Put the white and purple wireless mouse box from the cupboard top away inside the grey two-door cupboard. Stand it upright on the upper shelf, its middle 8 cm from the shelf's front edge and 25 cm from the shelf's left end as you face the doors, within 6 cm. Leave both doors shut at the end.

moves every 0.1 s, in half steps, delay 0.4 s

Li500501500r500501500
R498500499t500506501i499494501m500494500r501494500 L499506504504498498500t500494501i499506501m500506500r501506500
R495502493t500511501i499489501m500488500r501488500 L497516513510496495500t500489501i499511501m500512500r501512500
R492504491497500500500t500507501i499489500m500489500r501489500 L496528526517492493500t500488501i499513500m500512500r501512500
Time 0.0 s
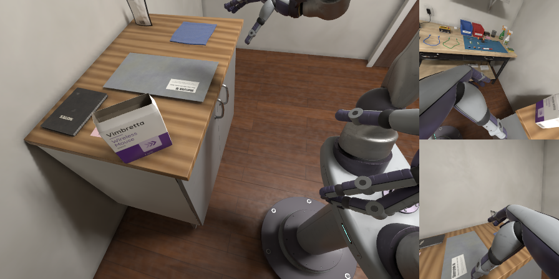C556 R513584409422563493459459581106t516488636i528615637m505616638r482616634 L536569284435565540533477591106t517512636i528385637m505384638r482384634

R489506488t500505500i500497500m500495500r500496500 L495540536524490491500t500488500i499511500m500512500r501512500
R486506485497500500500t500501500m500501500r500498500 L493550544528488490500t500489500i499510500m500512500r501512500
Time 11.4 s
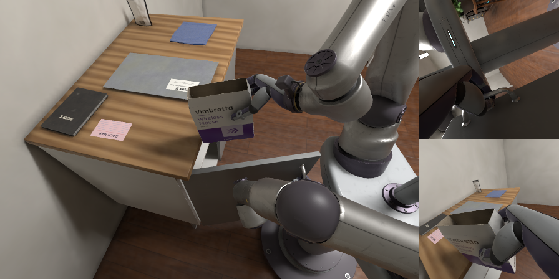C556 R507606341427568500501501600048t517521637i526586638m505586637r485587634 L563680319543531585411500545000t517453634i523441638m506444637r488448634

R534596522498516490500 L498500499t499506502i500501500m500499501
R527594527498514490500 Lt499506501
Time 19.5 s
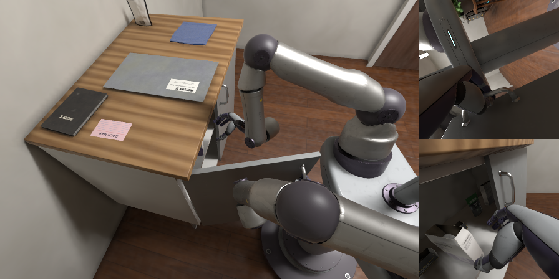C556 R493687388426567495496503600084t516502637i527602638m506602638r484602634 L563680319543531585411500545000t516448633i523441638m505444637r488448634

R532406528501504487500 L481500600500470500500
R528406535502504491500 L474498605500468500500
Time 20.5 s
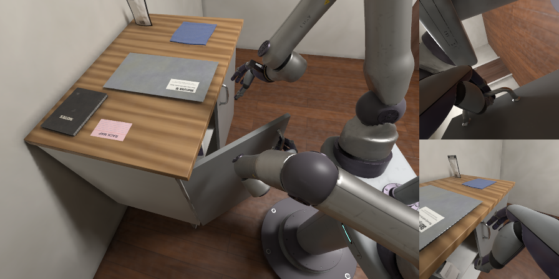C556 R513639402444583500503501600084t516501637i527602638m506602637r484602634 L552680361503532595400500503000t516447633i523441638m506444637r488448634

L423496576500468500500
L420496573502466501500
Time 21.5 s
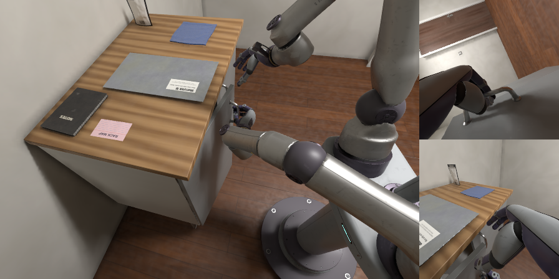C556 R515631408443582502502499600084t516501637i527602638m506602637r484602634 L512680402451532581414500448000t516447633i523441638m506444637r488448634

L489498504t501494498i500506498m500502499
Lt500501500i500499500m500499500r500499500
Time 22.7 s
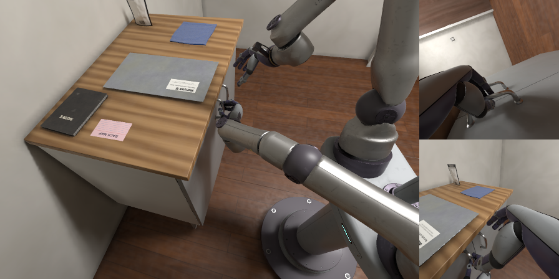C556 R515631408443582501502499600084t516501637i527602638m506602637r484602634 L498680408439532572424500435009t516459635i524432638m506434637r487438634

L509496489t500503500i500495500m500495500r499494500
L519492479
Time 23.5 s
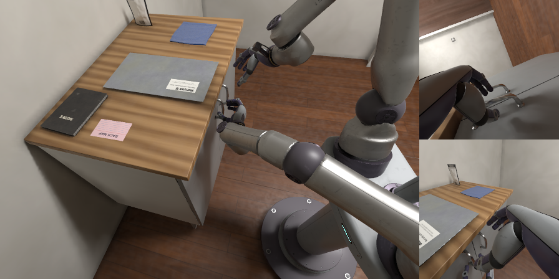C556 R515631408443582501502499600084t516501637i527602638m506602637r484602634 L502678404439531572424500435043t516478637i525418638m505419638r485418634

L515500492
hold
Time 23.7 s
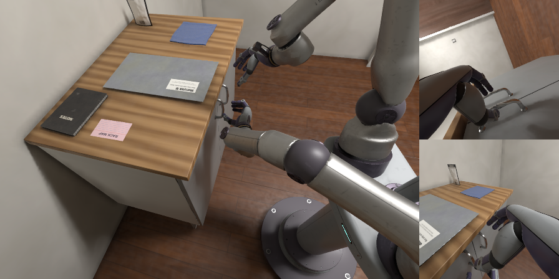C556 R515631408443582501502499600084t516501637i527602638m505602637r484602634 L507677400438531572424500435044t516478637i525418638m506418638r485418634

hold
hold
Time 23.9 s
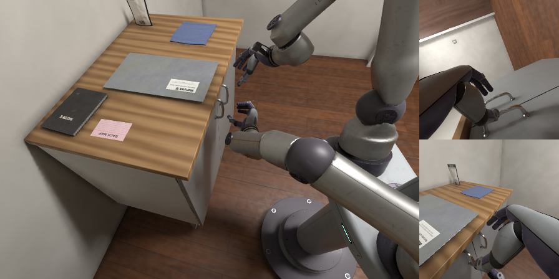C556 R515631408443582501502499600084t516501637i527602638m506602637r484602634 L512676397438531572424500435044t516478637i525418638m506418638r485418634

hold
hold
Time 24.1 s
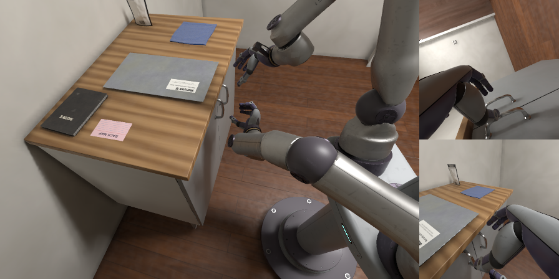C556 R515631408443582501502499600084t516501637i527602638m506602637r484602634 L514676396438531572424500435044t516478637i525418638m506418638r485418634

hold
hold
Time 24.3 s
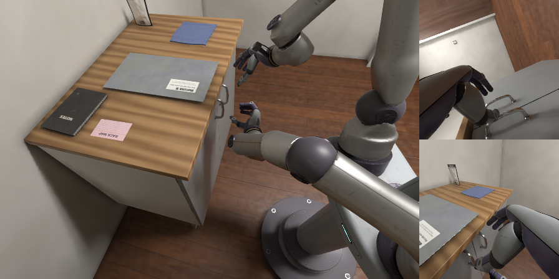C556 R515631408443582501502499600084t516501637i527602638m505602637r484602634 L514676396439531572424500435044t516478637i525418638m505418638r485418634

hold
hold
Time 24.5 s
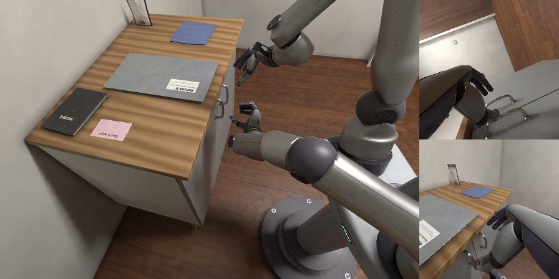C556 R515631408443582501502499600084t516501637i527602638m506602637r484602634 L514676396439531572424500435044t516478637i525418638m506418638r485418634

hold
hold
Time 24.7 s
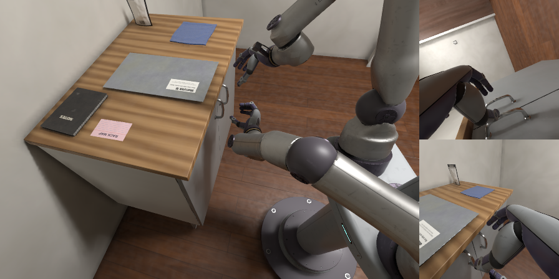C556 R515631408443582501502499600084t516501637i527602638m505602637r484602634 L514676396439531572424500435044t516478637i525418638m505418638r485418634

hold
hold
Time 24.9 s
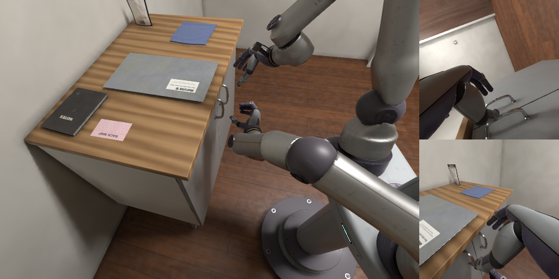C556 R515631408443582501502499600084t516501637i527602638m505602637r484602634 L514676396439531572424500435044t516478637i525418638m506418638r485418634

done
